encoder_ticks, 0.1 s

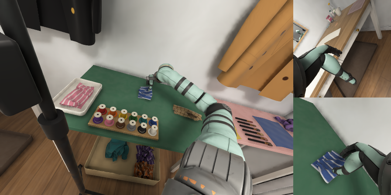R joints -7 78 30 96 74 -76 70, 473 -637 86, 8 -1 -100, 71 -70 7, 44, tips 13 11 104, 17 67 105, 3 67 105. L joints 90 63 -55 95 88 -97 90, 666 220 168, 0 0 -100, -99 -16 0, 81, tips 13 10 103, 18 -89 104, 3 -89 105. Torso joints 111. Base. Head -55 30. Camera 212 -75 498, 31 -71 -63, -78 -57 26
1972,2932,2388,3143,2889,1185,2843,44,13,11,104,17,67,105,3,67,105,3075,2766,1418,3126,3044,940,3073,81,13,10,103,18,-89,104,3,-89,105,111,0,0,2048,1422,2389

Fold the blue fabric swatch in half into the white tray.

1993,2968,2338,3151,2897,1118,2982,45,12,10,104,17,68,105,4,68,105,3075,2766,1418,3126,3045,940,3073,81,13,10,103,18,-89,104,3,-89,105,111,0,0,2048,1422,2389
